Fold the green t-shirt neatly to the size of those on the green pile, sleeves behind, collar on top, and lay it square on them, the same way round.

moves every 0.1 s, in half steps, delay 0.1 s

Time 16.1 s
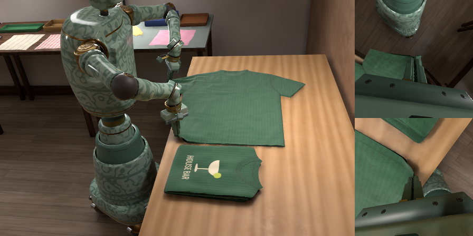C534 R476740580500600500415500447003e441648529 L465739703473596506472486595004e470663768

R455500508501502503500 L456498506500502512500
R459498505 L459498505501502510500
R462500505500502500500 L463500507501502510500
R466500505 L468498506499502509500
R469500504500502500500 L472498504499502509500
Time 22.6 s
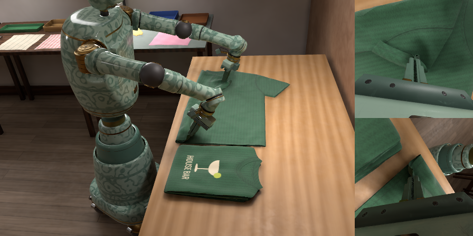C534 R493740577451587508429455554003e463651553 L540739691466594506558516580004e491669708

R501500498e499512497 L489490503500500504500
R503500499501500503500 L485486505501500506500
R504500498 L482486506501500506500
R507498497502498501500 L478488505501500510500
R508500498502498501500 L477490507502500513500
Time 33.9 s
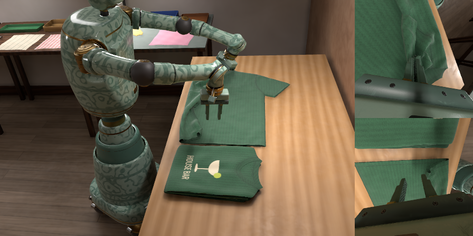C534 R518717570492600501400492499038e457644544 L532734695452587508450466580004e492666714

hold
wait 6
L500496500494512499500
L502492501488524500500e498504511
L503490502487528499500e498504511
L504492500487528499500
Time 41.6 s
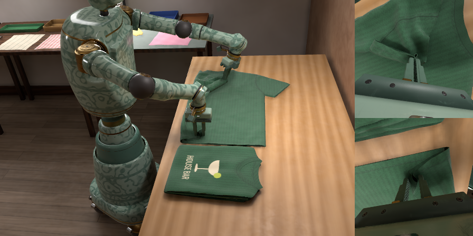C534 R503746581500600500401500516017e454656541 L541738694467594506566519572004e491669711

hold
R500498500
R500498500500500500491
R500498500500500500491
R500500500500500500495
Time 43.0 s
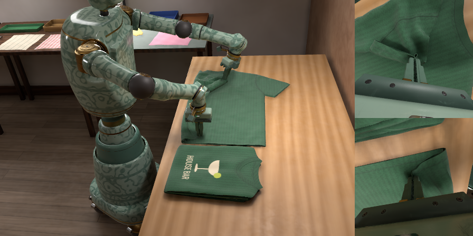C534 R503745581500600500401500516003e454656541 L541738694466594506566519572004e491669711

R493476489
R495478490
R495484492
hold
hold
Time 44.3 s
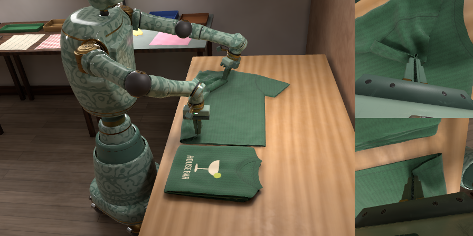C534 R501740578499600500401499516003e451651538 L541738694467594506566519572004e491670711

R484490492500500507500
R481490488501500510500
R481492488502500513500
R484494488502500513500
R485496486503500514500
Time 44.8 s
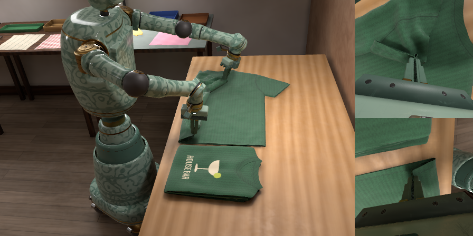C534 R496738575490599501402489516003e450650536 L541738694467594506566519572004e491670712

R488496485502500515500
R491500488502500515500
R493502489502500513500
R495500490502500513500
R495500490501500510500
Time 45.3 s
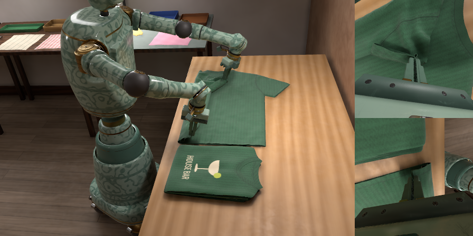C534 R494738572478598504404478516003e451651537 L541738694467594506566519572004e491670712

R496502491502500508500
R497502493500500507500
R498500496500498507500
R499502497
R499500497501500503500
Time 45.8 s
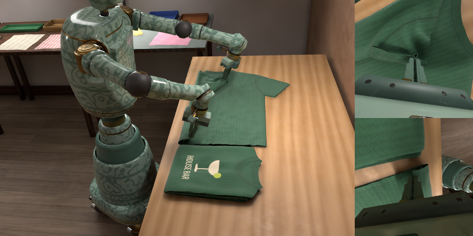C534 R493738570471595505406470515003e452652538 L541738694467594506566519572004e491670712

hold
hold
hold
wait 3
R500502500500500504500 L500500500
R504504500500500507500 L500502500
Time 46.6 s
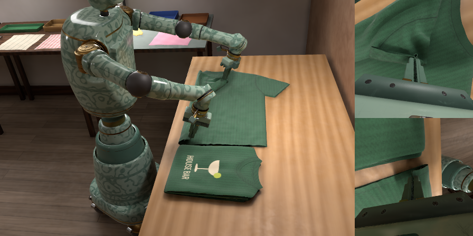C534 R493738570469595505406469515003e453652539 L541738694467594506566519572004e491670711

R509504501500500512500 L503502499499500497500
R512504500502500515500 L503504499
R514508499503500518500 L504504500499500497500
R516510501504500521500 L504506498499500497500
R518510502504500521500 L504506498499500497500
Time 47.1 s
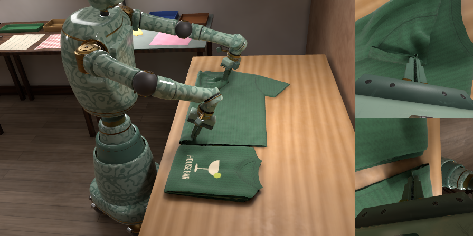C534 R496740570459591507410458515003e458656545 L541739694468595505567519572004e491670711

R518508502504498521500 L503506502499500497500
R516508501502498520500 L503504502499500497500
R513506501499500516500 L503504499499500497500
R512506500500500512500 L503502499499500497500
R507504500502500508510 L500500500499500497511
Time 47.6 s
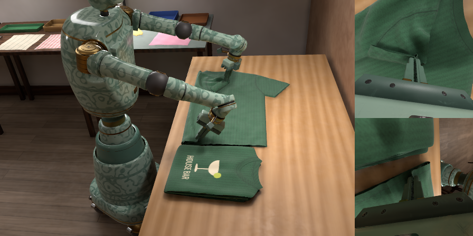C534 R500742570443581509420442513003e466666562 L543741694470595505567518572004e491670710

R503502499501500506507e501530536 L500500500
R501498498499500502509e499516516 L500500500500500500521
R501496498e499508509 L501496498
R506496499499500497507e500502507 L501494498501500498500
R510494499500498496500e498496496 L504492500500500496500
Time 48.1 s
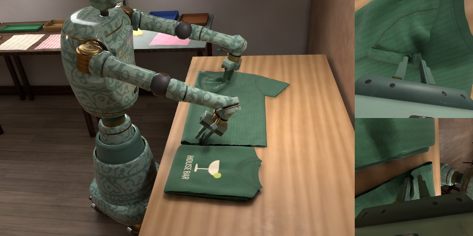C534 R501742570439579510422438513020e468672571 L543741694471596504567517572030e491670709

R517490499499498490500e500488481 L506490501498498492503
R526486495498498487500e501486491 L510484499497496489500
R532482494499498486504e505490510 L511480497498496487500
R534480495501496487500e508494521 L511478497500498488500
R534480495499496486500e509492512 L510478499499498490500
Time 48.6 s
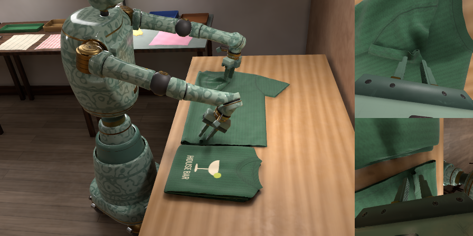C534 R507740569446584509417445512025e468670570 L545738694478598503567512573033e491669718

R532478494500492481500e499480471 L504476500497496489500
R529474494502488478505e487470441 L500474500497496489503
R525470494503486476500 L496474500497496489500e498484546
R524466496501486475503 L496472500498496487500
R525462497501486475500 L497470501498496487500
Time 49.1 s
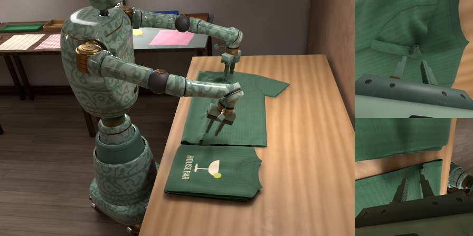C534 R515734568460592505408460504030e467664563 L547731693488599502566506575036e491667728

R524460496503486476500 L494468501497496489500
R522458495503486476500 L494466501497496489500
R522458495502486478500 L493466500499498490500
R514472497501492487500 L493478500499498494500
R506490499500498496503 L497492501
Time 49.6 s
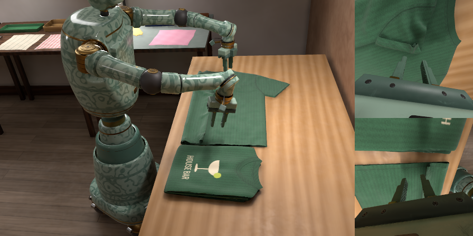C534 R522723566482598503402482490033e462657551 L545722693500600500564500577036e489662739

R500500500
R500500500500500500500
hold
R497498501
hold
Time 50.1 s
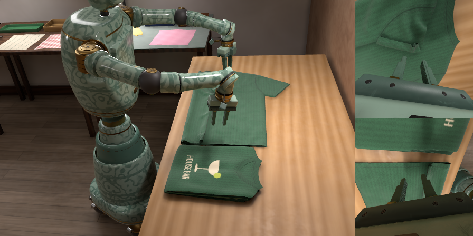C534 R523722566483598503402483490036e462657551 L545722694500600500563500578036e489662739

hold
hold
L487506499499500497503
L474516496498500496508
L463526496496500495500
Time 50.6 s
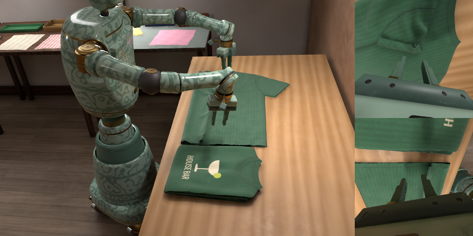C534 R523722566483598503402483490036e462657551 L543724693502600499563500578044e488663741

L455532493494500494508
L449536492493500493500
L448542489491500492508
L454544491492500490500
L465544492492500490500
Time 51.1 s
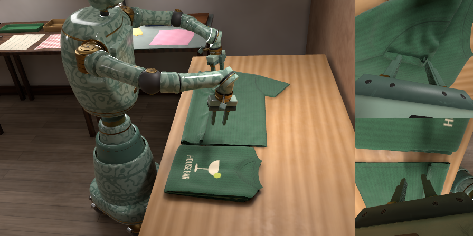C534 R522722566483598503402483490036e462657551 L531734691509599493563500578060e481669751

L475538494492500490500
L483534497493500493500
L489526498496500495500
L494520499496502495500
L497514498
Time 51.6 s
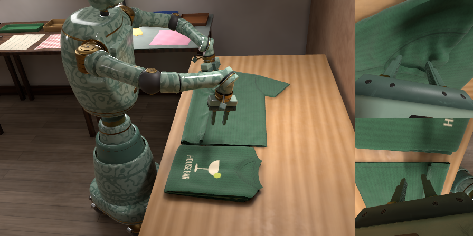C534 R522722566483598503402483490036e462657551 L527743690515598488563500577060e477674754

L498510499497500498500
L503506495
L510502492500500500500
L515498488502500501500
L516498486
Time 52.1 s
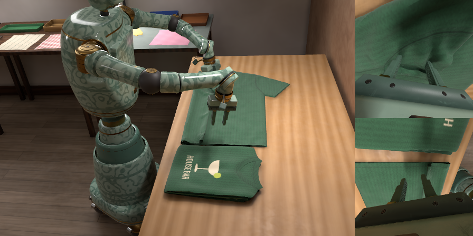C534 R522722566483598503402483490036e462657551 L528744689516598487564500577060e477675753

L517498484503500502500
L519498484503500502500
L524500480502500504500
L527500479502500504500
L529500476503500502500
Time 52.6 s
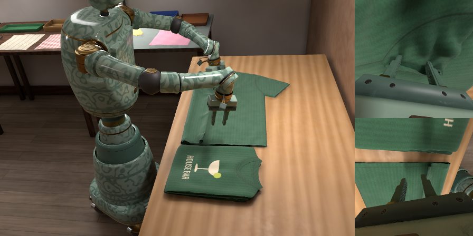C534 R522722566483598503402483490036e462657551 L535745684512599489563500577060e482676744

L530498474503500502500
L531498472504500505500
L530498474504500505500
L530498474505500503500
L529498476503500502497
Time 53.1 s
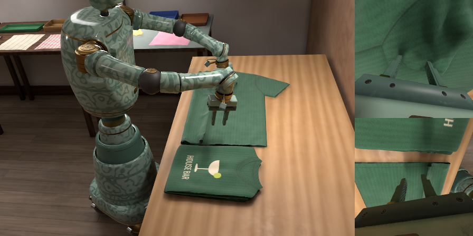C534 R523722566483598503402483490036e462657551 L543745677508599493564500577060e487676730

L528496477500498500500
L524494480498494496497
L523488481497494493500
L519482484495494492497
L516478486495494492500
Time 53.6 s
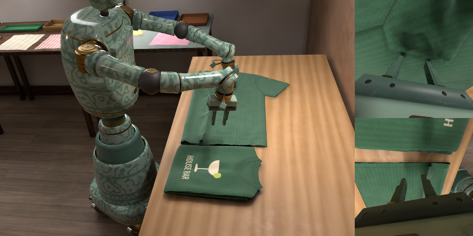C534 R522722566483598503402483490036e462657551 L549743671510599492561500579051e489675723

L513478490495494492500
L510480492496496495500
L509482494496496495500
L507484493496496495500
L506486494
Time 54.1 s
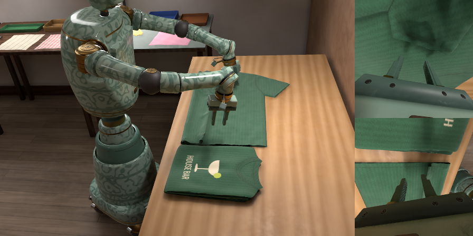C534 R522722566483598503402483490036e462657551 L552738669517598489557500582051e490673723

hold
hold
hold
hold
B502500500
B505500500
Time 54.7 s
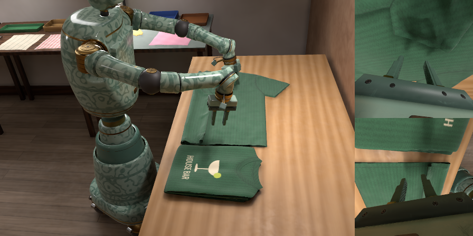C534 R523722566483598503402483490036e462657551 L553737668517598488557500582051e490673722

R500500500 B507500500
B509500500
B511500500
B514500500
B515500500
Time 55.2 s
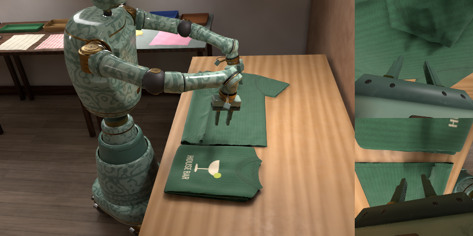C534 R528722565483598503402483490036e467657550 L558737667517598488557500582051e495673722

B517500500
B519500500
B520500500
B521500500
B522500500
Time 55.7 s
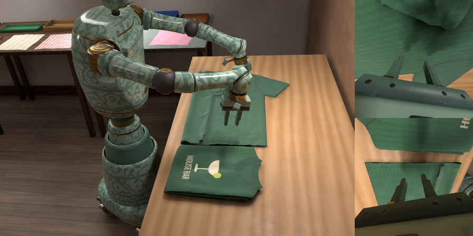C534 R538722564483598503402483490036e477657548 L568737666517598488557500582051e505673720

B522500500
B522500500
B523500500
B523500500
B523500500
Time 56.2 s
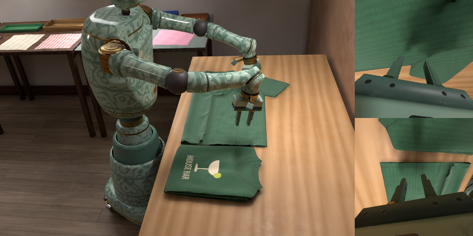C534 R550722562483598503402483490036e489657546 L580737664517598488557500582051e517673718

B522500500
B521500500
B519500500
B518500500
B517500500
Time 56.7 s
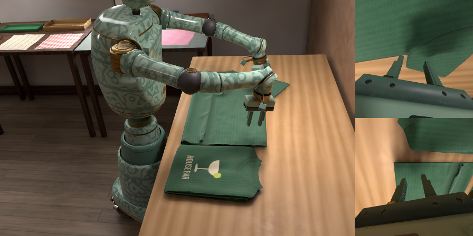C534 R560722560483598503402483490036e499657545 L590737662517598488557500582051e527673716

B515500500
B513500500
B511500500
B509500500
B507500500
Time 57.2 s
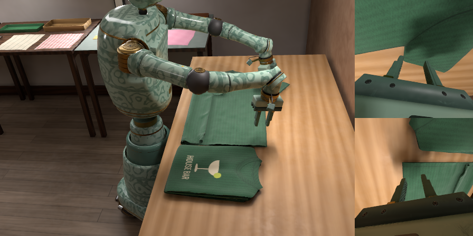C534 R567722559483598503402483490036e506657544 L597737661517598488557500582051e534673715

B504500500
hold
hold
R498506499499502497500 L506500509498500499497
R498516499499504497500 L517502515498502496500
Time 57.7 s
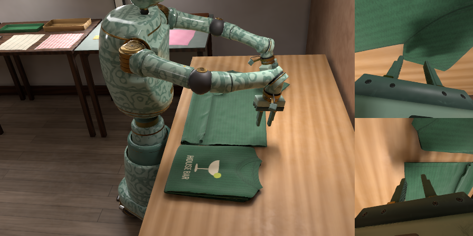C534 R568722559483599503402483490036e507657543 L598737661517598488557500582051e535673715

R499524497498506496500 L522504521498502496500
R499526497499508494497 L526504523498504496500
R498530496499510494500 L528504527496504495500
R497534498498512492500 L533506530495504492495
R499538497496514491500 L537508535494504491500
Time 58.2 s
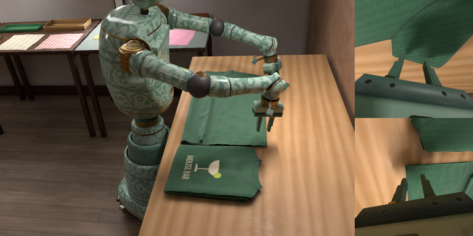C534 R568729558487599502401487497033e505660542 L605738667520597485559501581043e535673716

R498540496497514489497 L538508533494506491497
R499540497497516489500 L535510531495506490500
R498538496497518489500 L531510526495506490500
R498532499497516489500 L522512521495506490500
R497528501498512492500 L516512512495504492500
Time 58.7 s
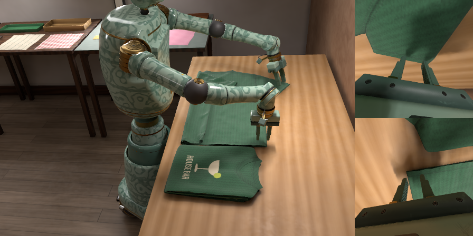C534 R567740557497600501401497512030e502664539 L614741675526594478563500577040e534675715

R500524500 L507512507496502495500
R500520500499502497500 L505512503498500499497
R499514502 L503512502
R498510499 L503510499
R498508499 L500508500
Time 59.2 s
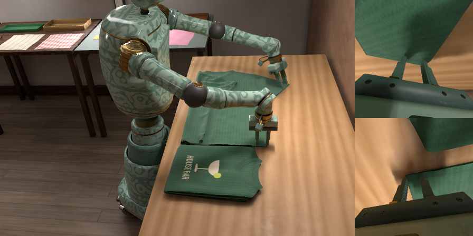C534 R567746557500600500401500516030e501668539 L616745676528593476565500576037e534677713

R500506500 L500506500
R499502502500500500497 L499506502
R499502502 L500504500
L499504502
hold
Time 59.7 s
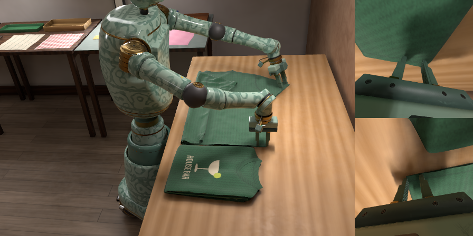C534 R567747557500600500401500516027e501668539 L616746676529593476564500576037e534677711

hold
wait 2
R497502501500500500497 L500504500500500500496
R497502501500500500493 L498504499500500500490
R496502500
R496502500500500500497 L497504501500500500496
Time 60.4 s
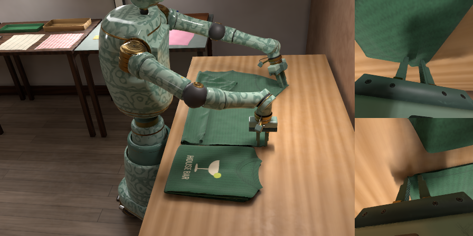C534 R567747557500600500401500516021e501668539 L616746676529593475564500576027e534677712

R494502501
R494502501500500500495 L497504498502500501495
R494500501
R494502501502500501494 L497504498500500500495
R493502500500500500494
